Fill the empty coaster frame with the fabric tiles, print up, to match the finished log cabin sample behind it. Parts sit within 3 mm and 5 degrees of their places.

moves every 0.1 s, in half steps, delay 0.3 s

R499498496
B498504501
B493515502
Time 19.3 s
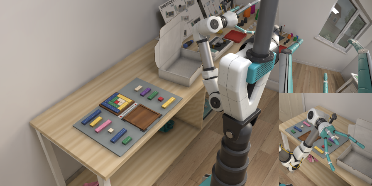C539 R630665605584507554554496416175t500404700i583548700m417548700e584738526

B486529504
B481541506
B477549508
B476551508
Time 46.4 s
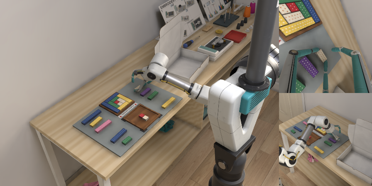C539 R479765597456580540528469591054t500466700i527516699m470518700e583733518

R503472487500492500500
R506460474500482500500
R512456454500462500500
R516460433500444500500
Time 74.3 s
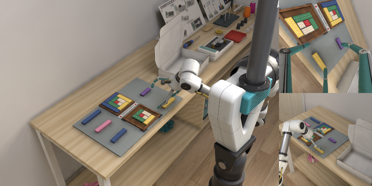C539 R515755560457583536525472593126t500431700i559535700m440535700e617741503

hold
hold
R499504496
R499512496502500498500
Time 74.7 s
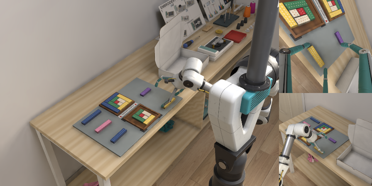C539 R518759565458583536525473593126t500431700i559535700m440535700e622740504

R500518498
R500516498
R500512498
R499508496
hold
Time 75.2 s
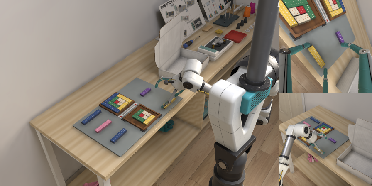C539 R518761565459584536525472593126t500431700i559535700m440535700e622740503

R500500498
hold
hold
Rt500504500i496497500m503498500
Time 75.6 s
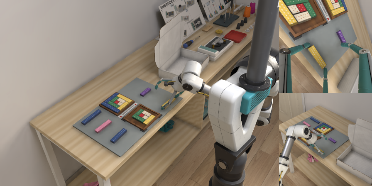C539 R518763565459584536524472593126t500431700i559535700m440535700e622740503

Rt500510500m508495500
Ri496497500m508495500
Rt500504500i496498500m503498500
Rt500500499i498499500m500499500
Rt500501500i498499500m502498500
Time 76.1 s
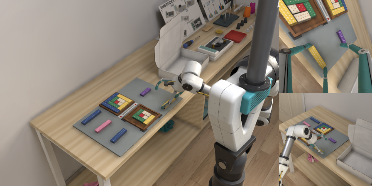C539 R518763565459584536524472593114t500438700i556532700m445532700e622740503

R500496498t500502500i498499500
R499490496t500503500
R497480495500496500500
R492466492500488500500m503497500
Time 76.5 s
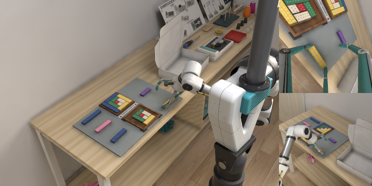C539 R518763565459584536524472593112t500437700i553530700m445532700e622740503

R483458487500474500500
R472456477500454500500
R462464469500436500500
R457472464500426500500
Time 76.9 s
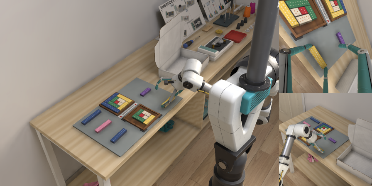C539 R517759564457584534520472594111t500438699i552530700m445533700e622740504

R455480463500420500500
R454488461498418500500
R454492461498418502500
R456496461498418502500
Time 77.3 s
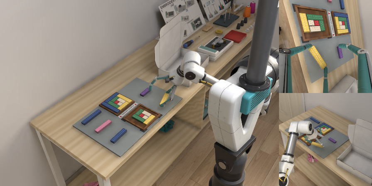C539 R509754557447584513478472593111t500438699i552530700m445533700e623734518

R456498461498418500500
R456500461500418500500
R457502463500420500500
R461506464500424500500
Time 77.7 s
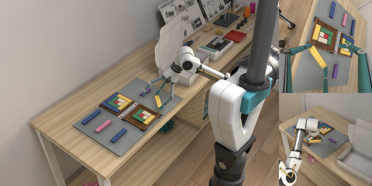C539 R501753549447584485435472571111t500438699i552530700m445533700e619726530

R469510470500436500500
R477514479500454500500
R486516485500472500500
R494520491
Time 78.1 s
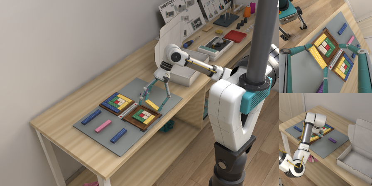C539 R495754542458584465412472539111t500438699i552530700m445533700e610722537

R499518494
R502516498
R500508498
R500504498
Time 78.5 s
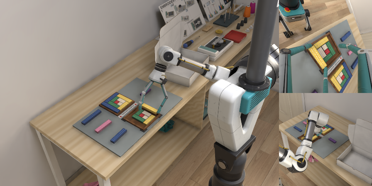C539 R493758539465584458407472523111t500438699i552530700m445533700e603720539

hold
hold
hold
R497498495504498499500
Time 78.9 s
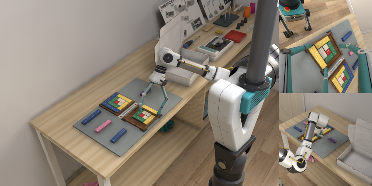C539 R493760539465584458407472523111t500438699i552530700m445533700e603720539

R496500493505498497500
R494500491
R496502493
R499504494
hold
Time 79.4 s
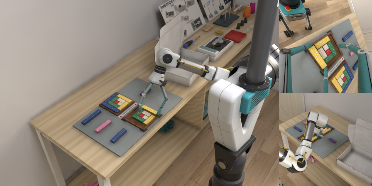C539 R493760539466585459406473522111t500438699i552530700m445533700e602720539

R502504498
hold
hold
hold
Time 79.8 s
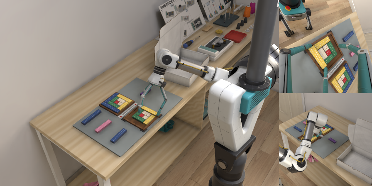C539 R493761538466585460406473522111t500438699i552530700m445533700e602720538

Rt500502500m501498500
R500496498t500501500m500499500
R500494498t500499500i501500500m499500500
R500490498t500498500i501501500m499501500
R500484498t500498500i502501500m499501500
R499476496500502500500t500497500i503502500m498501500
R491472488500510500500t500494500i507504500m495502500
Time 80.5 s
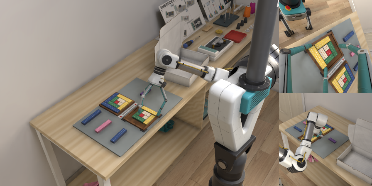C539 R493761539466585460406473522113t500437699i552530700m444533700e602720539

R481472478500522500500t500495500m497501500
R460476460498542500500
R442478443498562502500
R427482428498580502500e473560424
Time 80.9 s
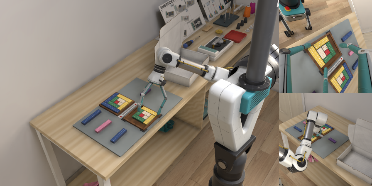C539 R492757538465585461407473525123t500432699i558533700m441535700e602720538

R419486424499588504500e456568403
R417492420499594504500
R417494420499594504500
R419500420501596506500
